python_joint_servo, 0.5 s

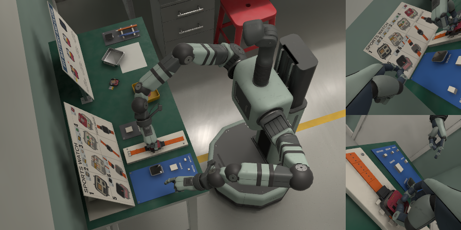R joints 130 -2 10 69 -45 -42 -42, 556 5 34, 1 4 -100, 8 100 4, 1, tips 15 30 90, 15 51 91, 6 38 53, -8 35 48. L joints 157 59 33 112 31 -6 -60, 540 258 100, 28 -12 -95, -86 41 -30, 0, tips 28 -65 79, 24 -92 102, 5 -34 53, -9 -32 49. Torso joints 530. Base. Camera 702 841 1647, -15 -50 -85, -92 38 -6
right.servo_j([2.268, -0.035, 0.178, 1.208, -0.777, -0.726, -0.739])
right.gripper.move(0.001)
right.move_thumb(0.015, 0.030, 0.090)
right.move_index(0.015, 0.051, 0.091)
right.move_middle(0.006, 0.038, 0.053)
right.move_ring(-0.008, 0.035, 0.048)
left.servo_j([2.738, 1.034, 0.575, 1.958, 0.548, -0.109, -1.052])
left.gripper.move(0.000)
left.move_thumb(0.028, -0.065, 0.079)
left.move_index(0.024, -0.092, 0.102)
left.move_middle(0.005, -0.034, 0.053)
left.move_ring(-0.009, -0.032, 0.049)
torso.move(0.530)
base.move(0.000, 0.000, 0.000)

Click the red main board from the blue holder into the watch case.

right.servo_j([2.282, -0.065, 0.159, 1.245, -0.737, -0.686, -0.718])
right.move_thumb(0.015, 0.034, 0.088)
right.move_index(0.015, 0.048, 0.090)
right.move_middle(0.006, 0.037, 0.054)
left.move_thumb(0.028, -0.065, 0.080)
left.move_ring(-0.009, -0.032, 0.050)
